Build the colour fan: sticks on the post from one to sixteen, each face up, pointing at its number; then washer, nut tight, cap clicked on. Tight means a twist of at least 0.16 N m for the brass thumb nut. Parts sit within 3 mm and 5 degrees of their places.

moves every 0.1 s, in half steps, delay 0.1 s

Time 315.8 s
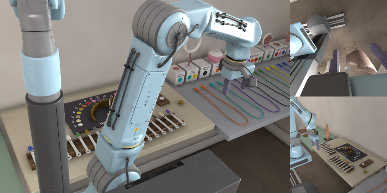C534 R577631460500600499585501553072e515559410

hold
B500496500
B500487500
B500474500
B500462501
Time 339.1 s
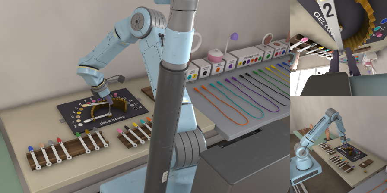C534 R481697529544588516464501593017e511592497

R500512500
R500510500
hold
hold
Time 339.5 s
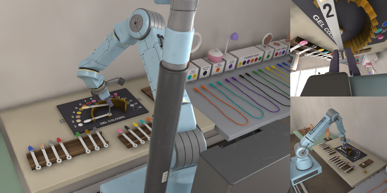C534 R481699529544588516464501593017e510593498

R498502498
hold
R498502498
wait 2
R498508500
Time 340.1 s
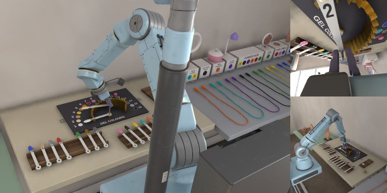C534 R481699529544588516464501593017e510593498

R498514500
R498522500e499516512
R500526498e497520514
R500530500e493520513
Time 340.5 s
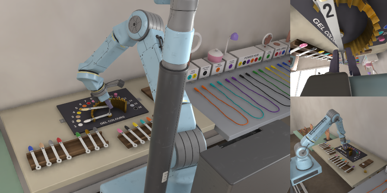C534 R481702529544588516464501593017e509595499

R498532500e491520514
R498530500e491520512
R498526498e493518511
R500518500
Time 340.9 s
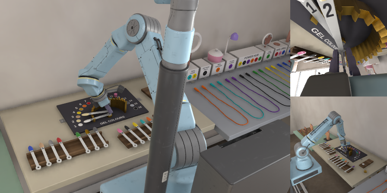C534 R481709529544588516464501593017e507600502

R500512500
R498506500
hold
hold
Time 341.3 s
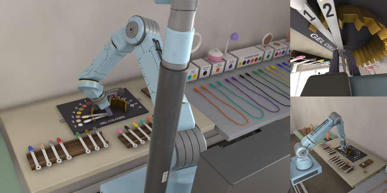C534 R481711529544588517464500593017e507602503

hold
R500500500500500500500
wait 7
R500500500500500500510
R500500500500500500505
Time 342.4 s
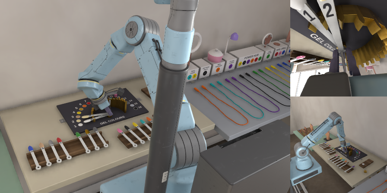C534 R481711529544588517464500593017e507601503

hold
hold
hold
R500498498
R499496496
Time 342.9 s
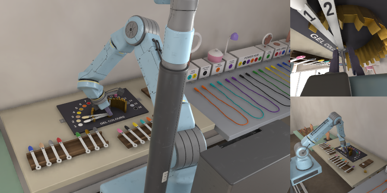C534 R481711529544588517464500593022e507601503

R498486498
R500470500
R502444500
R497422495
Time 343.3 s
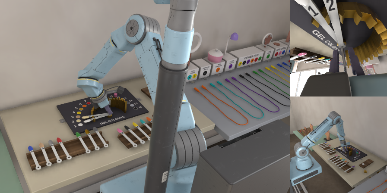C534 R481708528544588517464500593022e507599501

R485414476498504500500
R469424454498512500500
R452454430500530500500e482480471
R441486415502546502500e466504486
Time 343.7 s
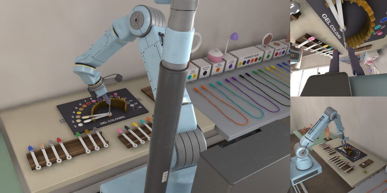C534 R478691523544588514468501595022e509588493

R436502410500552502500e459514489
R437502406500552502500e459514489
R436502408500552502500
R436506410500552502500
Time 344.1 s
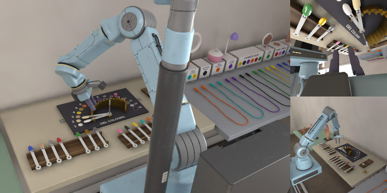C534 R464689504546589499504499600022e501590490

R436512408500554502500
R436518410500554502500
R436526412500554502500
R437532414500552502500e462528496
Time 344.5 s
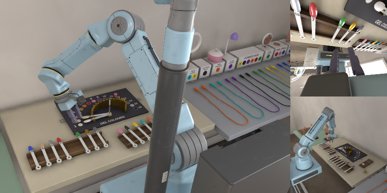C534 R450691484540590481543499590022e493593487

R439534417502550502500e462528494
R440536419502550502500
R447536427500546502500
R456534439499538504500
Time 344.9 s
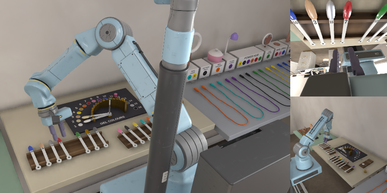C534 R437698465530590469574499567022e484599485

R470536450500526502500
R482534461500514502500
R493528476
R501518488
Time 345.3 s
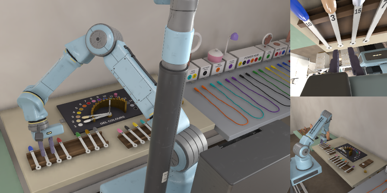C534 R430706454522590463586500551022e477603482

R501508496
R500502500
hold
hold
R506504493498500498500
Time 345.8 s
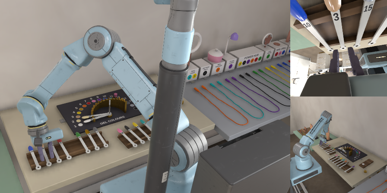C534 R430708452521590463587500550022e476605482

R509506486495502497500
R510510484495502497500
R509514488497502497500
R506514491
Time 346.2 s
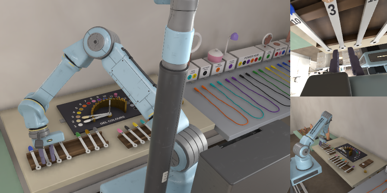C534 R431710450522589460587500549022e476606483

R503510497
R500506500
hold
hold
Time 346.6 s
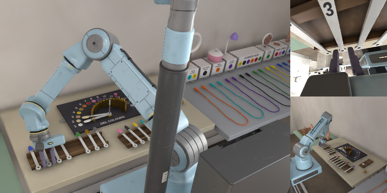C534 R432712449523589460587500549022e475607483

R500498500498500500478
hold
R500500500500500500500
hold
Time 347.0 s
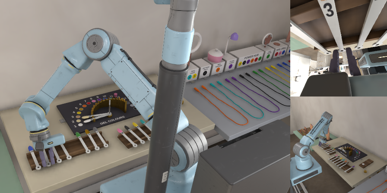C534 R432712449523588459587500549017e475607483

hold
hold
R500490500
R502476502
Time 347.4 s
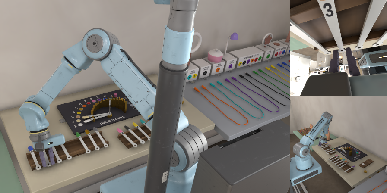C534 R432712449523588459587500549017e475607483

R509456514500494500500
R518440529500488500500e536464506
R534428551500474500500e547458510
R548424572500460498500e551456509
